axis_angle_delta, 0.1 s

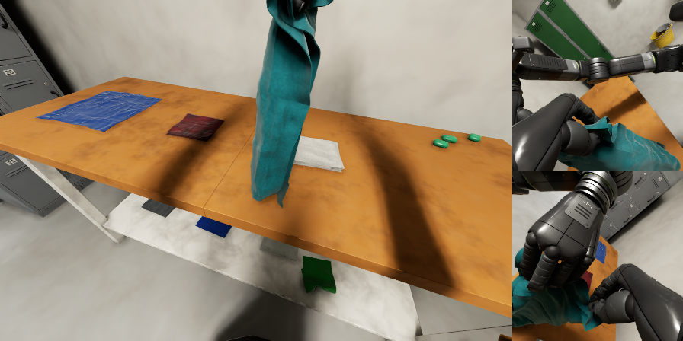R 549 -152 1252, 14 4 -99, 52 85 11, 0, tips 16 41 125, 19 55 126, 4 50 126, -13 47 122, -27 49 110. L 455 -96 1224, 2 -22 -98, 39 90 -19, 0, tips 8 -47 121, 20 -53 126, 3 -59 127, -13 -48 121, -28 -50 109. Head -10 30. Camera 204 -17 1214, 71 -15 -69, -16 -99 4

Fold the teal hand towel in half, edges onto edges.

right position: 0.0 0.0 0.0; thumb: 0.4 3.3 -1.8; index: 0.0 -2.1 -0.9; middle: 0.0 -0.9 -0.5; ring: 0.0 0.1 0.0; little: 0.0 0.0 0.0
left position: 0.0 0.0 0.0; thumb: 1.0 -2.2 -1.1; index: -0.1 1.9 -0.9; middle: 0.1 1.3 -0.6; ring: 0.0 0.0 0.0; little: 0.0 0.0 -0.1
head: -0.1 0.0
